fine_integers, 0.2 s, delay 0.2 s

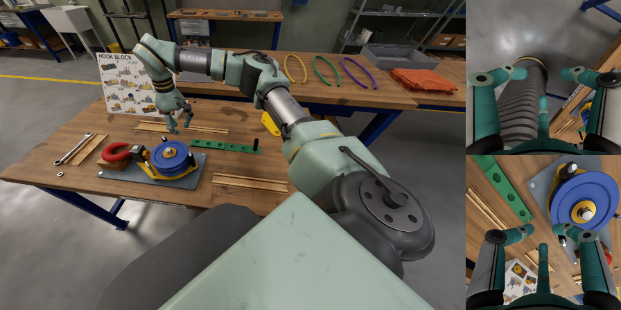R 578 -160 978, -1 -1 -100, 26 97 -2, 35, tips 0 -26 146, 22 13 147, -22 13 146. L 415 409 1055, 0 -1 -100, 100 9 0, 57, tips 0 36 138, 32 -18 138, -32 -18 138. Base. Head -37 50. Camera 88 -45 1361, 51 -39 -77, -60 -80 0
57795,-15993,97815,-4073,-31092,230,3502,0,-2553,14612,2226,1263,14654,-2201,1270,14613,41458,40938,105509,21139,23200,-79,5689,0,3633,13792,3180,-1796,13810,-3180,-1789,13774,0,0,0,-6462,8709

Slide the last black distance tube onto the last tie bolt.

50934,-26510,96531,5699,-30838,195,3482,0,-2588,14582,2192,1234,14674,-2167,1238,14584,41454,40957,105507,21142,23207,-59,5662,0,3631,13799,3178,-1805,13818,-3241,-1779,13793,-9,-3,0,-6451,8709
